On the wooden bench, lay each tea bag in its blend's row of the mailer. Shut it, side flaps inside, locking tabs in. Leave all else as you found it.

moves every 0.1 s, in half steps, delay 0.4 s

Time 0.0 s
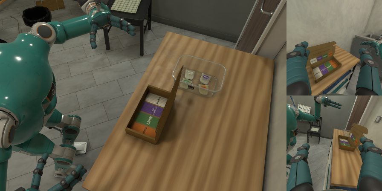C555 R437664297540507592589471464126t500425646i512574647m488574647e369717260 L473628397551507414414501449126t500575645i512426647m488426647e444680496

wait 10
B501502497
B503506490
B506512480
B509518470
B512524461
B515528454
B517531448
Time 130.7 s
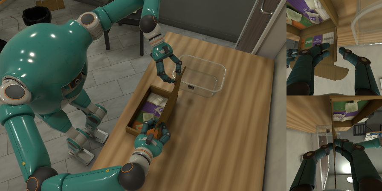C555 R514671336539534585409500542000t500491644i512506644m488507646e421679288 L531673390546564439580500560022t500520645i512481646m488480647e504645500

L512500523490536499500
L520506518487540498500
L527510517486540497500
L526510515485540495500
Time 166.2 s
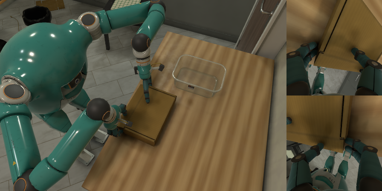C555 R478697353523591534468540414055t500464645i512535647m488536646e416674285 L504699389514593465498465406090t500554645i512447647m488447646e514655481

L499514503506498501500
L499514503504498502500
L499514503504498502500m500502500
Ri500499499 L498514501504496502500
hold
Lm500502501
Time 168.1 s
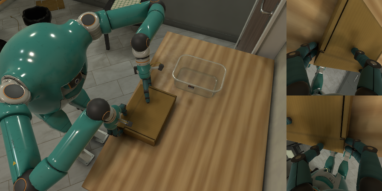C555 R478697353523591534468540414055t500463645i512535647m488536646e416674285 L504699389514592464499464407090t500554646i512447647m488447647e514655482

hold
R503512501t500500501
hold
R503510501
R502512499
Rt500501501
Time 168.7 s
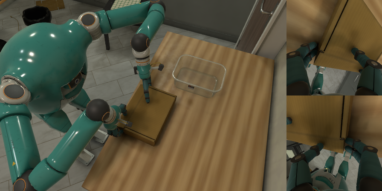C555 R478697353524591534468541415056t500463645i512535647m488536646e415675285 L504699389514593465499465406090t500555646i512447647m488447647e514655481

hold
Ri500500499
hold
Rt500502500
Lt500492500
Rt500503500i500500501
Lm500503500
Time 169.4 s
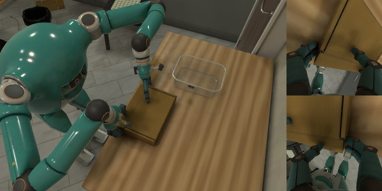C555 R478697353524591534468541415056t500462646i512535647m488536646e415675284 L504699389514593465499465406090t500555646i512447647m488447647e514655481

R502510499
R502508499i500499500 L501514502504500502500
R502504499
R503502501t500504500 L501512502506502501500t500491501m500503501
R501502502 L501512502507502500500
R500502500i500498500 L503512501507502500500
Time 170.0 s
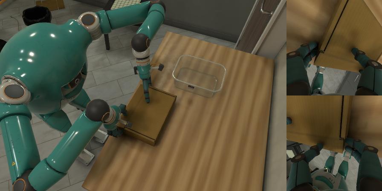C555 R478697353524591534468541415057t500462646i512536647m488536646e415675284 L504699389514593465499465406090t500555645i512447647m488447646e514655481

L503510501509504499500
hold
R502504499 L501512502507502500500t500491502
hold
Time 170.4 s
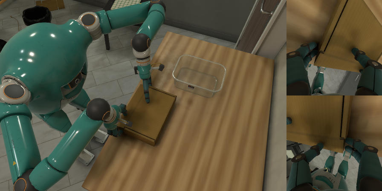C555 R478697353523591534468540414056t500463646i512536647m488536646e416674285 L504699389513593466498465406091t500555645i512447647m488447647e514655481

Lm500502500
hold
hold
Lm500500499
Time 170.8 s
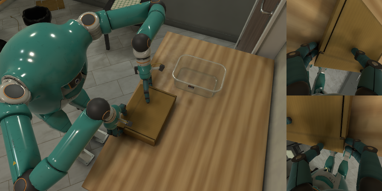C555 R478696353523591534467540414055t500463646i512535647m488536646e416674285 L504699389513593466496467406089t500554645i512447647m488448647e514655480

Ri500499499
hold
R502506499 L501512502509502499500t500493500m500499500
hold
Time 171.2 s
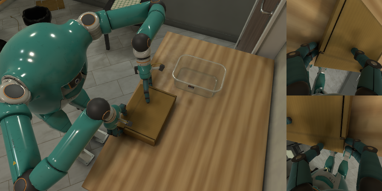C555 R478696353523591534467540414055t500463646i512535647m488536646e416674285 L504699389513593466496466406088t500554646i512447647m488449647e514655480

hold
hold
hold
Rt500503499 Lt500493501
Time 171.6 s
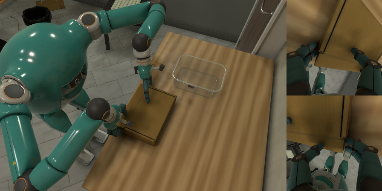C555 R478696353523591534468540414055t500463646i512535646m488536646e416674285 L505699389514593466496467406089t500554646i512447647m488448646e514655480

Ri500500501
Lt500494501
hold
Rt500503500i500499500 Lm500499500
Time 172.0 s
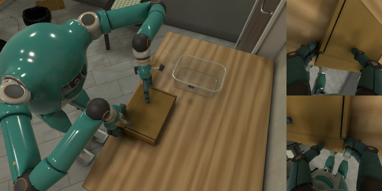C555 R478696353523591534468540414055t500463646i512535646m488536646e416674285 L505699389514593467495467406089t500554645i512447647m488447646e514655480

L501512502507502500500
hold
hold
Lm500501500
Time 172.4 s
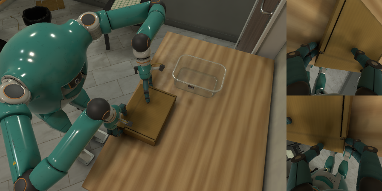C555 R478697353523591534468540414056t500463645i512536647m488536646e416674285 L505699389514593467495467406090t500554645i512447647m488447646e514655480

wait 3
R501506497
hold
hold
Rt500504500 Lm500501501
hold
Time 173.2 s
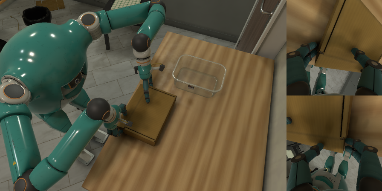C555 R478697353523591534468540414056t500463645i512536647m488536646e416674285 L505699389514593467495468406090t500555645i512447647m488447646e514655480

R502508499 Lt500493501
R502510499
Ri500499499 Lm500501500
R501512497
hold
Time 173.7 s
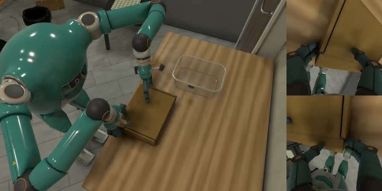C555 R478697353523591534468540414056t500463645i512536647m488536646e416674285 L505699389514593467495468406090t500555645i512447647m488447647e514655480

R502512499t500505501
R502512499
Ri500499500 Lm500501499
Rt500505500
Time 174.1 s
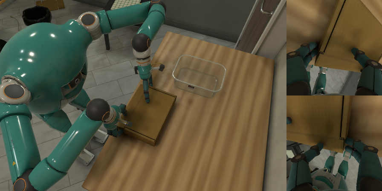C555 R478697353524591534468540414056t500463645i512535646m488536646e415674284 L505699389514593467495468406090t500555646i512447647m488447647e514655480

Ri500499501
hold
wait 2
Rt500505499
Lm500501501
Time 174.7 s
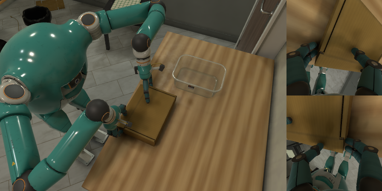C555 R478697353524591535468541415056t500463646i512535647m488536646e415675284 L505699389514593467495468406090t500555646i512447647m488447646e514655480

R502512499
R502510499
R502508499
Ri500500499
R501508497
L500514500506500501500
hold
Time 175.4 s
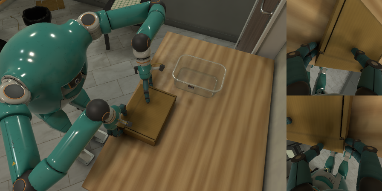C555 R478697353524591534468541415056t500463645i512535647m488536646e415675284 L505699389514593467495468406090t500555646i512447647m488447647e514655480

Ri500499500
L501514502506500501500
Lt500493501
L500514500506498501500
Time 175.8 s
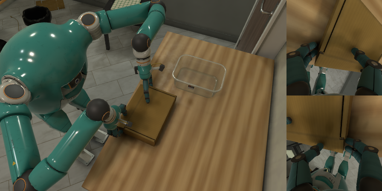C555 R478697353523591534468540414056t500463645i512536646m488536646e415674284 L505699389514593467495467406090t500554646i512447647m488447647e514655480

Rt500506500i500499501 Lt500492501m500501500
hold
L501514502
Lt500493501
Lm500500499
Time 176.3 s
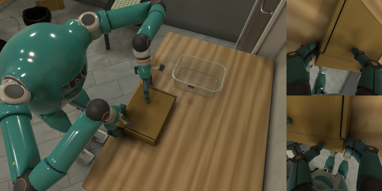C555 R478697353523591534468540414056t500463645i512536646m488536646e415674284 L505699389514593466496467406090t500554646i512447647m488447647e514655480

hold
hold
Ri500499499
R502510499
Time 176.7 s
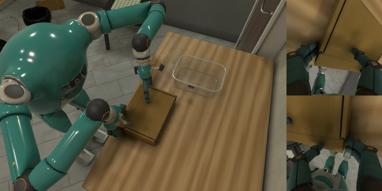C555 R478697353523591534468540414056t500463646i512536647m488536646e415674284 L504699389514593466496466406090t500554646i512447647m488447646e514655480

R502512499 Lm500500501
R501514497
hold
Lt500494501
Ri500499500
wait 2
R502512499
R501510497
Rt500506499
R501508497
hold
R501506497t500507499
Ri500499501
hold
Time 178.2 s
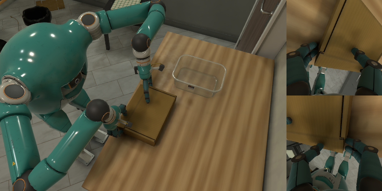C555 R478697353524591534468541415056t500463646i512535646m488536646e415675284 L504699389514593466496466406090t500554646i512447647m488446647e514655480

R501506497
hold
Rt500506500
hold
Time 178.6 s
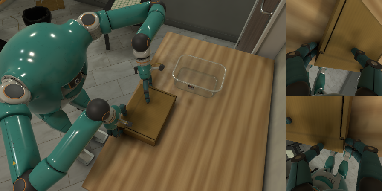C555 R478697353523591534468540414055t500463645i512536647m488536646e415674284 L504699389514593466496466406090t500555646i512447647m488446647e514655480

hold
R501506497497500502500i500499499 Lt500493500
R501504497495500503500 L501514502507500503500
R501504497493502504500i500500499
R501504497493502504500 Lt500493501m500501500
hold
R502504496497500502500
R502504496497500502500
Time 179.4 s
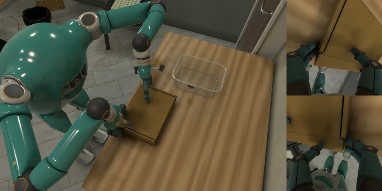C555 R478696353523592532467538414055t500463646i512535647m488536646e416674285 L504699389513593466496466406090t500555645i512447647m488446647e514655480

hold
R501506497
hold
Rt500505499 Lm500501499
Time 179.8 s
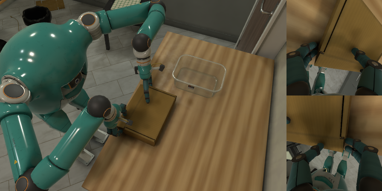C555 R478696353522593530467536413055t500464646i512535646m488536646e417673285 L504699389513593466496466406091t500555645i512447647m488447647e514655481

Lt500492501
Rt500504499
R502508496 Lt500492502m500501500
hold
R502510496t500504500i500500501
R502512496 Lt500492501m500501501
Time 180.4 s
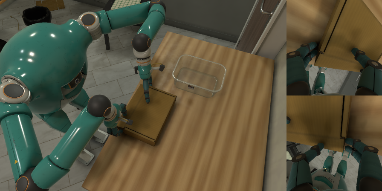C555 R478696353522593530467536413054t500464645i512536646m488536646e418673285 L504699389513593466496466406090t500555645i512447647m488447646e514655481

R502514496
R502514496t500504500
hold
R502514496t500504500
hold
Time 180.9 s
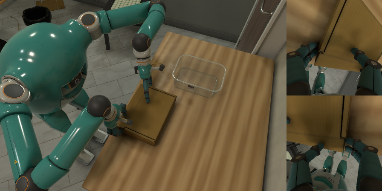C555 R478696353522593530467536413055t500464645i512536647m488536646e417673285 L504699389513593466496466406090t500554646i512447647m488447646e514655481

hold
Lt500492500
R503512498 L501514502507500500500
hold
R502510499
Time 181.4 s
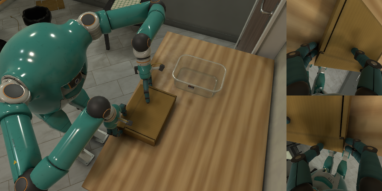C555 R478696353522592531467537413056t500463645i512536647m488536646e417673285 L504699389513593466496466406090t500554646i512447647m488447647e514655481

hold
L501512502
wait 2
L501512502507502500500
Rt500504501
Lt500493501
hold
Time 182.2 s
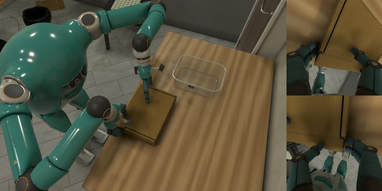C555 R478696353522593531467537413056t500463645i512536647m488536646e417673285 L504699389513593466496466406090t500554645i512447647m488447647e514655480

hold
L501512502507502500500
hold
hold
L501512502507502500500
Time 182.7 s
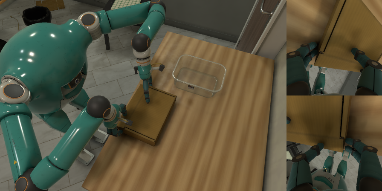C555 R477696353522593531467537413055t500464646i512536647m488536646e417673285 L504699389514593467496467406090t500554645i512447647m488447647e514655480

L503512501509504499500
Rt500503499 Lt500493502m500500499
L501512502m500500499
Lm500499500
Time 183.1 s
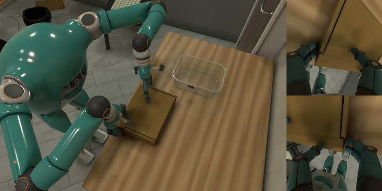C555 R477696353522593531467537413055t500464646i512536647m488536646e417673285 L505699389514593467495467406090t500554645i512447647m488447647e514655480

Lt500493501m500500501
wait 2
L501514502507498503500
Lt500493500
L501514502
hold
